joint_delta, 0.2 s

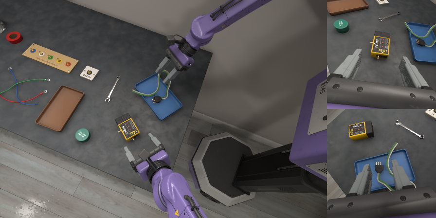R joints 124 -6 26 82 42 -21 105, 600 65 145, 30 57 -76, 88 -47 0, 44. L joints 145 72 0 116 -50 6 138, 535 330 108, 73 -38 -57, -47 -88 0, 82. Torso joints 765. Camera 443 437 705, 14 -40 -91, -86 -50 9

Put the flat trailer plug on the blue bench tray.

R503499500501500497502500 L501500499500500500500500
